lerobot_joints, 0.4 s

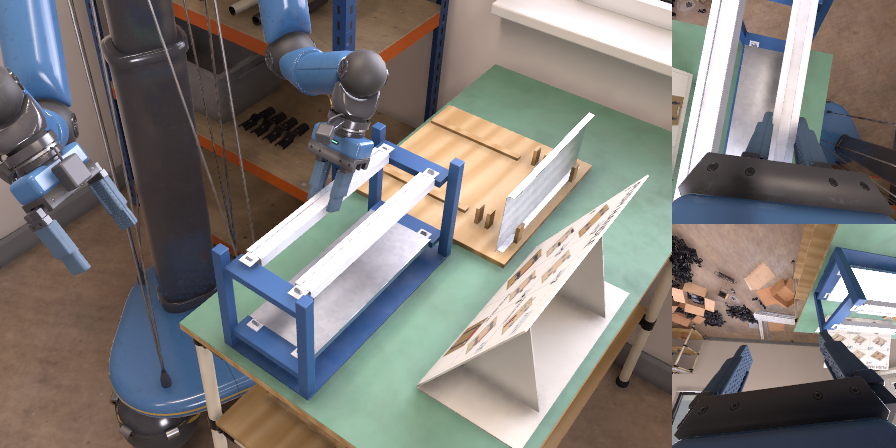R joints 16 26 113 28 -110 -41, 606 -261 365, 51 31 -80, -64 76 -11, 94. L joints -1 9 111 24 -106 125, 505 117 206, 18 -40 -90, -91 -41 0, 32. Torso joints 832. Camera 1384 -329 1070, -64 34 -68, 46 89 1
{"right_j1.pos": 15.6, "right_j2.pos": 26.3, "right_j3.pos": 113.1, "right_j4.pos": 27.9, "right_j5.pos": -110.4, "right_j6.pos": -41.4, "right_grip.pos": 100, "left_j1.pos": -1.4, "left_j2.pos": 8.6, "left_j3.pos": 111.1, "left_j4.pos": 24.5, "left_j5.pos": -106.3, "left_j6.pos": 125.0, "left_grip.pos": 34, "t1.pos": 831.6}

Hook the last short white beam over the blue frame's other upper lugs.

{"right_j1.pos": 15.6, "right_j2.pos": 26.4, "right_j3.pos": 113.0, "right_j4.pos": 27.9, "right_j5.pos": -110.3, "right_j6.pos": -41.4, "right_grip.pos": 100, "left_j1.pos": -1.3, "left_j2.pos": 8.0, "left_j3.pos": 109.8, "left_j4.pos": 24.3, "left_j5.pos": -104.6, "left_j6.pos": 124.2, "left_grip.pos": 0, "t1.pos": 831.7}
